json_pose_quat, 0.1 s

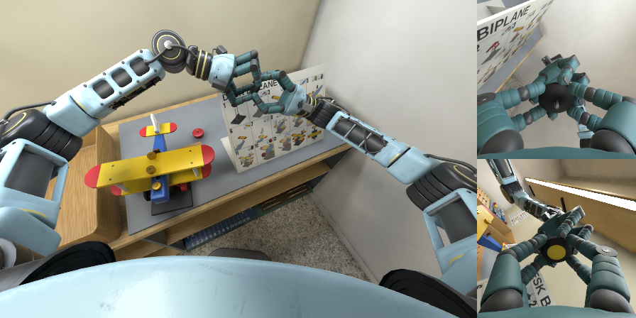R 518 -14 337, -3 92 38, 50 -32 80, 26, tips 19 -21 130, 19 21 130, -19 23 131, -19 -23 131. L 520 -20 334, 7 -92 -37, -10 -38 92, 26, tips 19 21 108, 19 -21 109, -19 -22 109, -19 22 109. Base. Head 5 57. Camera 124 5 602, 54 4 -84, 8 -100 0
{"right": {"position": [0.518, -0.014, 0.337], "rotation": [0.223, -0.135, -0.541, -0.800], "gripper": 0.026, "thumb": [0.019, -0.021, 0.130], "index": [0.019, 0.021, 0.130], "middle": [-0.019, 0.023, 0.131], "ring": [-0.019, -0.023, 0.131]}, "left": {"position": [0.520, -0.020, 0.334], "rotation": [0.557, 0.828, -0.021, 0.059], "gripper": 0.026, "thumb": [0.019, 0.021, 0.108], "index": [0.019, -0.021, 0.109], "middle": [-0.019, -0.022, 0.109], "ring": [-0.019, 0.022, 0.109]}, "base": [0.000, 0.000, 0.000], "head": [0.080, 0.998]}

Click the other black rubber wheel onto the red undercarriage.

{"right": {"gripper": 0.012, "thumb": [0.018, -0.011, 0.127], "index": [0.019, 0.001, 0.122], "middle": [-0.019, 0.002, 0.123], "ring": [-0.019, -0.002, 0.123]}, "left": {"position": [0.520, -0.019, 0.334], "gripper": 0.031, "thumb": [0.019, 0.024, 0.109], "index": [0.019, -0.024, 0.109], "middle": [-0.019, -0.025, 0.110], "ring": [-0.019, 0.025, 0.110]}}
